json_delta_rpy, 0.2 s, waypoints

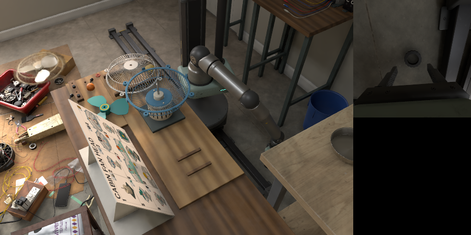R 440 368 80, 0 0 -100, 34 -94 0, 80. Base. Camera 1408 -410 1797, -64 12 -76, 23 97 -4

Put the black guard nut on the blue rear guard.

{"arm": {"position": {"x": 0.1, "y": -0.1, "z": -2.3}, "rotation": {"roll": 0.0, "pitch": 0.1, "yaw": 0.0}}, "base": {"forward": 0.1, "left": 0.1, "turn_left": 0.0}}
